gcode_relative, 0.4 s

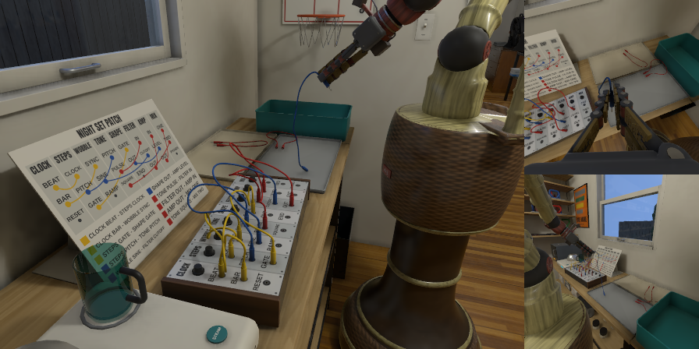R 448 94 1169, 57 -45 -68, -64 -76 -4, 8. Base. Camera 687 1012 1318, -7 -90 -42, -100 8 0

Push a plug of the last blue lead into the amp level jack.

G91 G1 X48.3 Y64.9 Z-64.3 A-13.3 B-16.4 C11.6 S0.3
